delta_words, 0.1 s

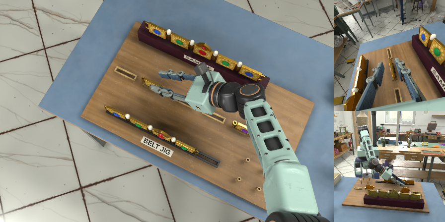R -13 930 330, -74 56 37, 45 1 89, 35. Base. Camera 1039, 0 97 26, 100 0 0

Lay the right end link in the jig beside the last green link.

R right 1 down 5 tipaway 0 close 5 B500500500
